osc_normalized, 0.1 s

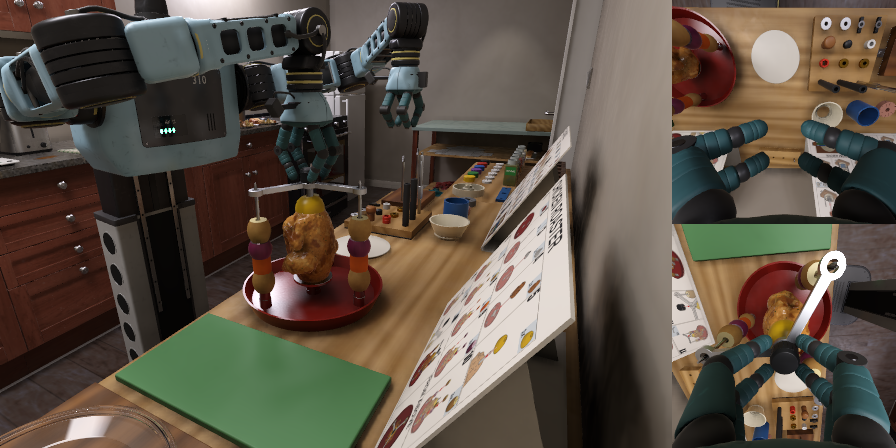R 408 40 1049, 0 0 -100, -100 -7 0, 23, tips 18 -20 131, 19 20 131, -19 20 131, -19 -20 131. L 438 330 1091, 0 -1 -100, -13 99 -1, 28, tips 19 22 109, 19 -22 109, -19 -22 109, -19 22 109. Base. Camera 856 -477 1197, -57 75 -34, 80 60 -2

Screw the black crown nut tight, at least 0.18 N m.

[0.000, 0.000, 0.000, -0.006, -0.008, 0.326, 0.57, 0.000, 0.000, 0.000, 0.000, 0.000, 0.000, 0.000, 0.000, 0.000, 0.000, 0.000, 0.000, 0.000, 0.000, 0.000, 0.000, 0.000, 0.000, 0.49, 0.000, 0.000, 0.000, 0.000, 0.000, 0.000, 0.000, 0.000, 0.000, 0.000, 0.000, 0.000, 0.000, 0.000, 0.000]
